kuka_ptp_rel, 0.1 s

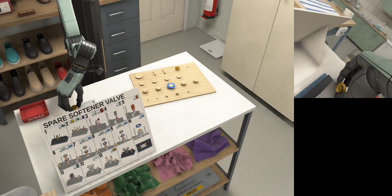R joints -34 35 88 -35 -104 54, 665 272 155, 1 1 -100, 83 -55 0, 22, tips 19 35 149, 31 76 150, 8 77 150, -13 48 79. Torso joints 631. Base. Camera 1536 791 1042, -73 -16 -66, -20 98 -1

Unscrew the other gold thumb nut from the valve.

PTP_REL {A1 1.27, A2 -1.64, A3 2.99, A4 4.10, A5 2.86, A6 -7.77}
GRIP(6.9)
SET_thumb({thumb_x 0.3, thumb_y 3.6, thumb_z -1.2})
SET_index({index_x -0.4, index_y -0.9, index_z -0.9})
SET_middle({middle_x -0.5, middle_y -1.3, middle_z -1.3})
